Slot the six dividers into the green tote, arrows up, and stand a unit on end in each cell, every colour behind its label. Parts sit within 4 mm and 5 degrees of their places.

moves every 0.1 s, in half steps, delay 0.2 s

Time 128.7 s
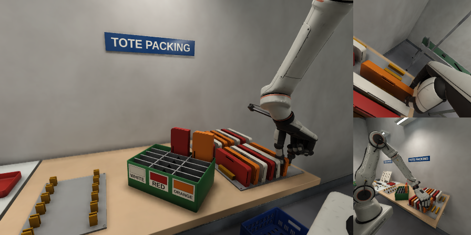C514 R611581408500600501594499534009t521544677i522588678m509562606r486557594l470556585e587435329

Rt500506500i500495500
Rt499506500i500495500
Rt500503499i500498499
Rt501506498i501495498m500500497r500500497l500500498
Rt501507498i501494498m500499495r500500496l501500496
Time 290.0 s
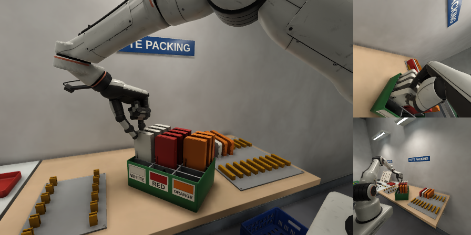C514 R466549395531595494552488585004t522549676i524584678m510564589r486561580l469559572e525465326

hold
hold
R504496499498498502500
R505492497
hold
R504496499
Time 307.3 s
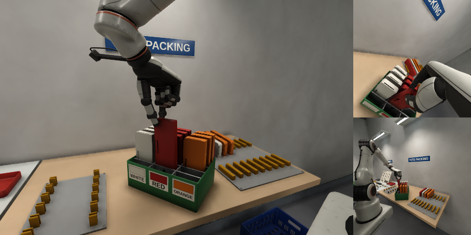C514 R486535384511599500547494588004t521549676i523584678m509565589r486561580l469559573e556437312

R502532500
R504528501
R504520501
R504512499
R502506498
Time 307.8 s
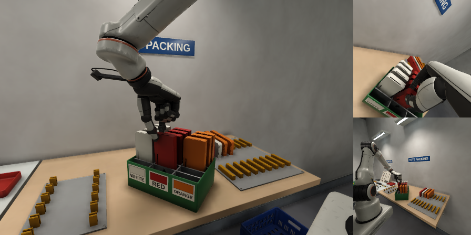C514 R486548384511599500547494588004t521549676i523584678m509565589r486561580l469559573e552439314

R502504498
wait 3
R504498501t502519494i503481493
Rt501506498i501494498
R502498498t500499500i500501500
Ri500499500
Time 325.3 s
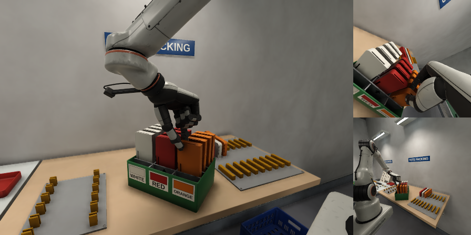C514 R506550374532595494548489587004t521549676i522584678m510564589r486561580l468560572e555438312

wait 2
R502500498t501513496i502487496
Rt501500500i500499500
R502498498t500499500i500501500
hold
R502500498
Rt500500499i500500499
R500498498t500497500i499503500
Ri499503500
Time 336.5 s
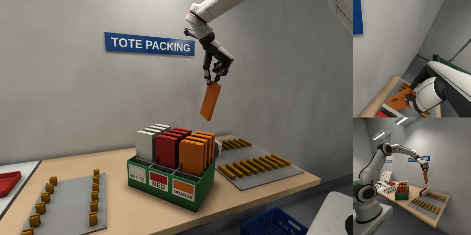C514 R543506463494598520590496544004t522548676i522584678m510564590r486561580l469559573e567445342

R460458410491484492500
R461464408489484492500
R461468404489484492500
R461472404491484494500
R459474404491484494500
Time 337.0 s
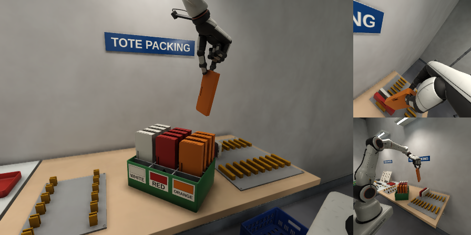C514 R532494439499599513582493557004t522548676i522584678m510564590r486561580l469559573e570436325

R459476404489484492500
R460480402489484492500
R459482404489482492500
R460484402489482492500
R460486402489484492500
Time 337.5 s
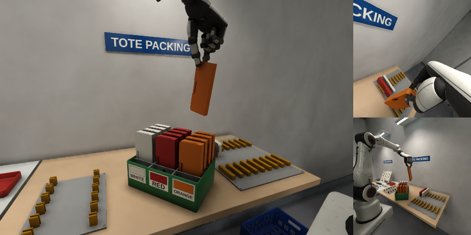C514 R521488412504600507572492569004t522548676i522584678m510564590r486561580l469559573e574432312

R460490402489484492500
R457494404489482492500
R457504404489482492500
R461516406489484494500
R467530419491486494500
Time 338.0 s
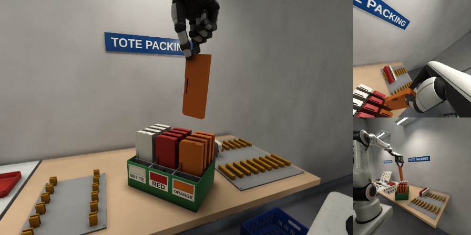C514 R510485385511599501559493580004t522548676i522584678m510564590r486561580l469559573e576430304

R476542437493488495500
R486546463
R495542483496498499500
R501526496
R502508500
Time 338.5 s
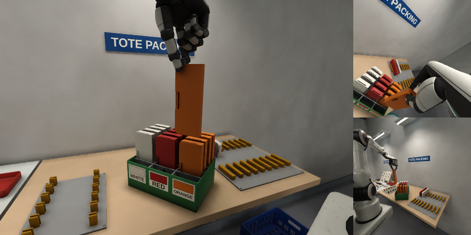C514 R503494369516599497550494586004t522548676i523584678m510564590r486561580l469559573e577430301

R502500500
hold
hold
hold
hold
hold
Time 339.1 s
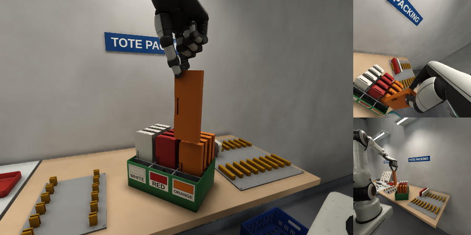C514 R503497368516599496550495586004t522548676i523584678m510564590r486561580l469559573e576430301

R504498501
hold
R504498501
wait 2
R501512496502500498500
R499526492
R500532488505500497500
R500534490505500497500
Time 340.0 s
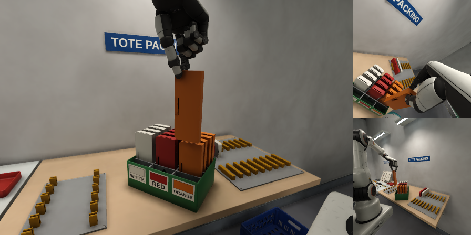C514 R503498368517599497550494586004t522548676i523584678m510564590r486561580l469559573e576430301

R501548494502500498500
R502562498
R502568498500500500500
R502566500
R502552500
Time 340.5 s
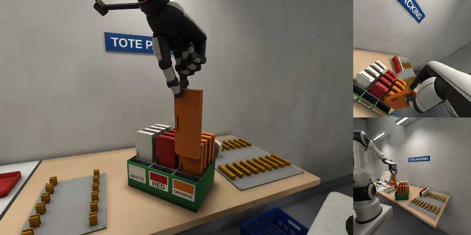C514 R503511366519598500550491586004t522548676i523584678m510564590r486561580l469559573e574430302

R504538501
R502528498
R502524498
R502520500
R504518501
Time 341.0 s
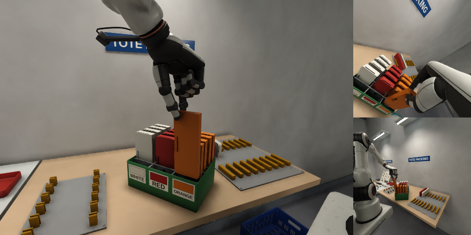C514 R503525366519598500550490586004t522548676i523584678m510564590r486561580l469559573e571431303

R504510501
R502502500
R502498500
hold
hold
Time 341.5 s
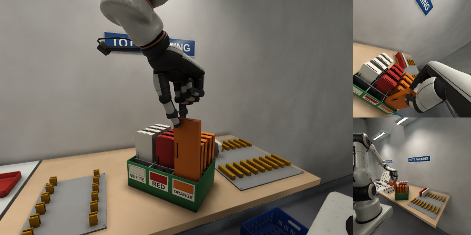C514 R503530366519598500550491586004t522548676i523584678m510564590r486561580l469559573e569432303

R502498500
hold
hold
R502518500
R500536500
R500548500
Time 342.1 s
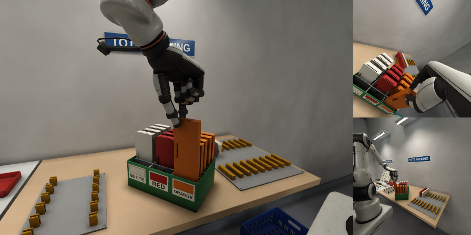C514 R503530366519598500550491586004t522548676i523584678m510564590r486561580l469559573e569432303

R500548502
R502546500
R502538500
R502530500
R502526500
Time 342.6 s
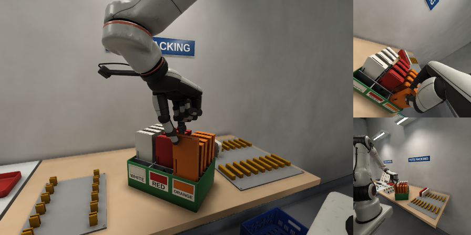C514 R502543366519598500550490586004t522548676i523584678m510564590r486561580l469559573e564433305

R502520498
R502514498
R502506500
R502502500
R504500501
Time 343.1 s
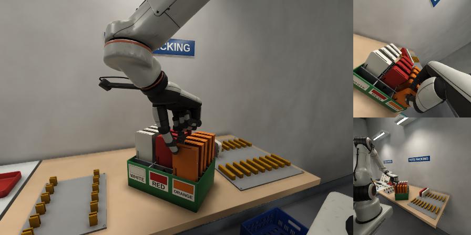C514 R502550366519598500550490586004t522548676i523584678m510564590r486561580l469559573e561434306

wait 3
R502500500t502513497i502487496
R500500498t500499500i500499500
Ri500501500
hold
hold
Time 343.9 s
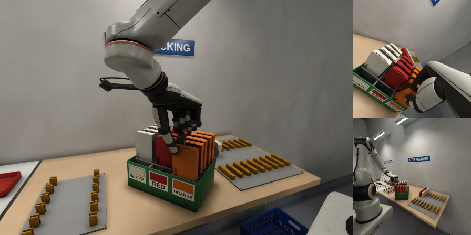C514 R502550366519598500550490586005t522547676i522585678m510564590r486561580l469559573e560434307

R502500498t501500500
Rt500497500i499502500
R502498498
Rt500498500i500502499
Rt500501500
Rt500501500
Ri500499500
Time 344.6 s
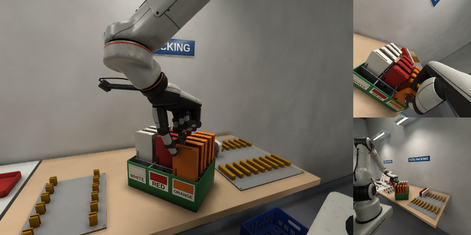C514 R502550366519598500550490586011t521544676i522588678m510564590r486561580l469559573e560435306

R502496500
R502490500r501500500l499500500
R502486500i500499500
R504486503
R505488505r499500500l501500500
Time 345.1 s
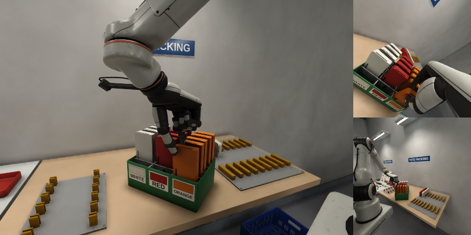C514 R502549366519598500550490586010t522545676i522589678m510564590r486561580l468559573e561434306

R505490505i499500500m500500503r499499502l502499503
R505482505t500499500i500501500m500496506r499498506l501499504
R504464503i500501500m499499510r500499505l500499505
R510454512500502500500t500504500i501496500m499500513r500498511l501497510
R523456530502508502500t500504500i500496500
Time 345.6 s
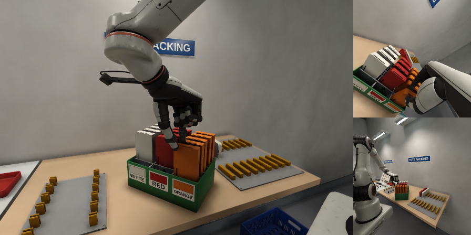C514 R503546367519598500550491586010t522545676i522589678m510562593r486559583l469558575e563434306

R538466551501512504500i500496500l501499505
R549474569501516504500t500504499i500496499m500501500r500500501l501500500
R555484580501520504500t499500500i500499500m500500501l501500500
R557492585503522505500t500503499i500496499m500500499l500500499
R558498587506522503500t501509497i501491497m500500496r500500496l500501497
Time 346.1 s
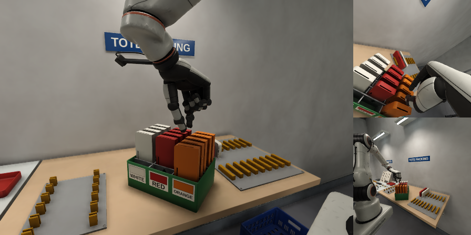C514 R509536377516599499558492581003t522549676i523585678m509562605r486557594l470555585e569432307

R559502585506520503500t500499500i499500500m499500500r500500501l500501500
R559506583503520505500t500502500i500498500m500500499r500500499l501500499
R559506585505520505500t500505499i501495499m500500496r500501496l501501496
R557510583505520505500t499496501i499504501m500500502r500500501l500500501
R557514583505520505500m500500503
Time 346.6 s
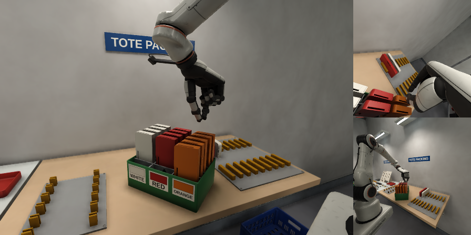C514 R525535401511599497573494568000t522552675i523581677m508562604r486557593l470556583e569433314

R557518583504522503500r500500503l500500503
R555524582504520503500t500498501m500500501r500500501l501500501
R554534578505520505500
R553542574505520505500
R547552569506516503500
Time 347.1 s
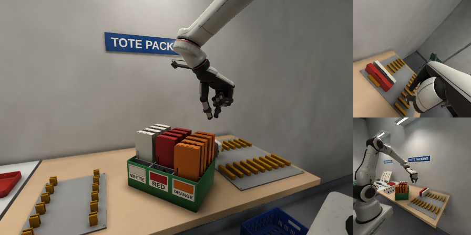C514 R539540424506600498585496552003t521548676i522584678m509562605r486557593l470556584e567438327

R542564562506514503500
R534578550504512503500
R525586535504510503500
R515582519
R507564505
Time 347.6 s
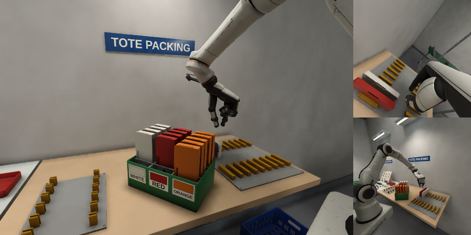C514 R551556442502600499592499538003t521548676i522584678m509562606r486557594l470556584e565447343

R500538500
R498516498
hold
hold
hold
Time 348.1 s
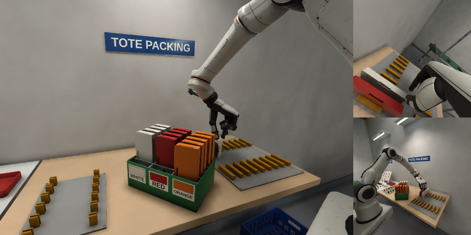C514 R553570445501600500593499536003t521548676i522584678m509562606r486557594l470556584e563452350

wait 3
R501498496
hold
R500498498
hold
R500502498500502500500t500497500i499504500
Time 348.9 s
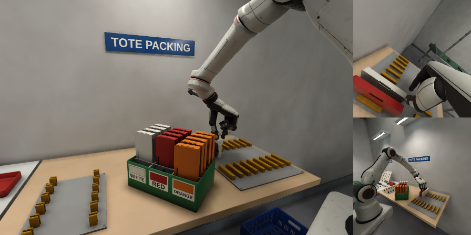C514 R553570445501600501593499536003t521548676i522584678m509562606r486557594l470556584e563452350

R502514498t500496500i499505500
R502526500500504500500
R504532499
R502528498500502500500
R502522498500502500500
R502520498t501500500
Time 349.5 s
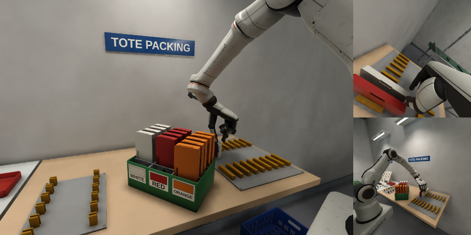C514 R553575445501600500594499534009t521544677i522588678m509562606r486557594l470556584e562455352

R502520498
R500516498
R500510498i500501500
hold
Rm499500500
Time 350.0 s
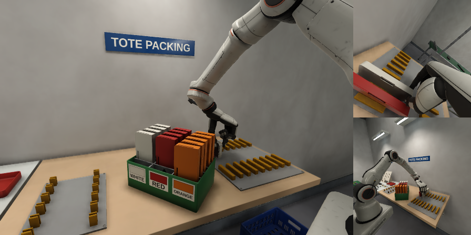C514 R554581445501600500594499533009t521545676i522588678m509562606r486557594l470556584e561457354

Rt500502500i501499500
Rt500504500i501497500
Rt500504500
Rt500499500i500502500
Rt500503499i500498499m500500498r500500499l500500499
Rt500505499i499496499m501499495r500500496l500500496
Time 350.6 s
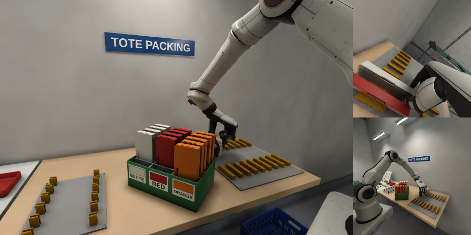C514 R553582445501600500594499533006t522547677i523586678m508562606r486557594l470556584e561457355

Rt500505499
Rt500505499i500496499m501500495r500500496l501501496
R500494498t501506499i501495499m500500495r500500496l501501497
R500470500504500503500r500500496l501501497
R499442504510500504500m500500496r499501496l500501497
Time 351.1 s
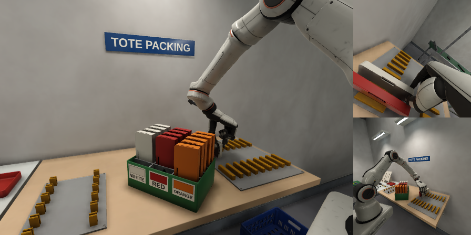C514 R554582445501600500594499533005t521547677i522586678m509562600r486557589l470557580e561457355

R496418513513500504500m500500496r499501497l500501497
R489410527513500504500
R483416544513500504500t500505498m500501497r500502498
R478426559515500507500
R474440571515500507500
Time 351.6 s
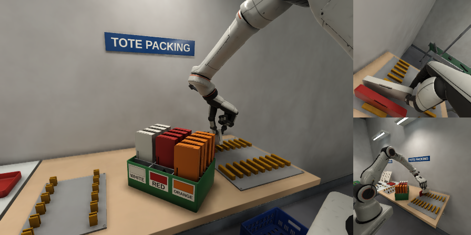C514 R552563451498599510594499533005t521548677i523586678m509562594r486558584l470558575e564450348

R473454577513500504500
R474468571513500504500
R478470561512498504500
R485456538
R493440519506500501500
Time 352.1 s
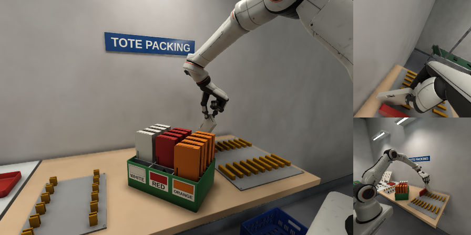C514 R544550471493597522594499533005t521548676i523586678m509563592r486559583l470558575e562455353

R497436508
R499446504
R500468502
hold
hold
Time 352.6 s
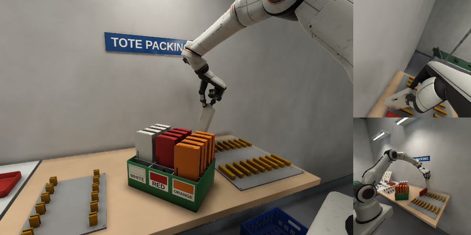C514 R542536476493597525594499533005t521548676i523586678m509563592r486559583l470558575e562456353

hold
hold
R501470496t501511497i501489496m500499501
R497442493500498500500t503520494i503481493
R487418484498496500500t503525492i504476491m500500499r499501499l500501499
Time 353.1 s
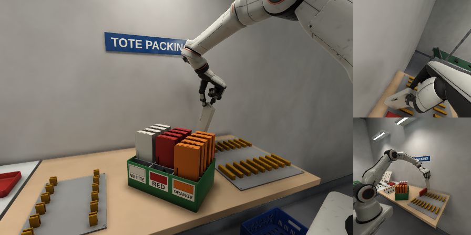C514 R542536476493597525594499533005t521548676i523586678m509563592r486559583l470558575e562456353

R476410472496494497500m500501497r499502498l500501498
R466410460495492495500r500501497
R457420452495490495500m500501498r500501498
R448430445495488495500l500500499
R445438438493488493500
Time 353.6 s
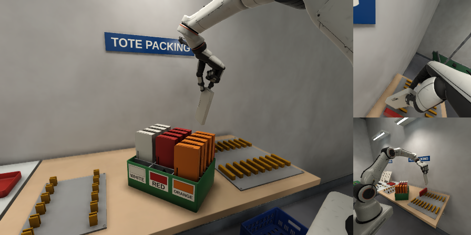C514 R537516470493597522593498537004t521549676i523585677m509564591r486560581l469559573e562451348

R442444435491486492500
R438450433491486492500
R437458431491486492500
R435464428491484492500
R435468428489484492500
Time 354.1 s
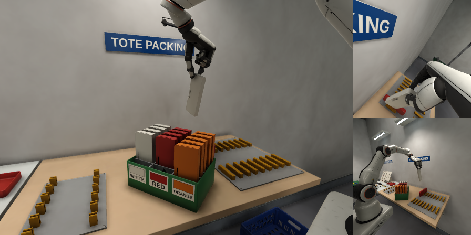C514 R520498451498599515587495550004t521549676i523585677m509564590r486561580l468559573e558447340

R435470426489484492500
R433476426489484492500
R431476426491484492500
R431480426491484492500
R434482424489484492500
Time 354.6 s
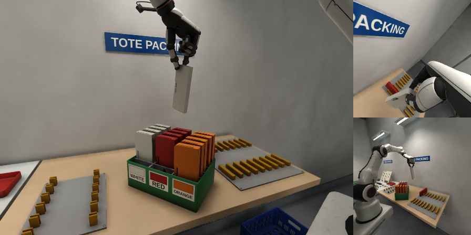C514 R502490431504600507578493563004t521549676i523585677m509564590r486561580l468559573e552446333

R433484426489484494500
R431486426489482494500
R432490424489482492500
R432496424489484492500
R433506426489484492500
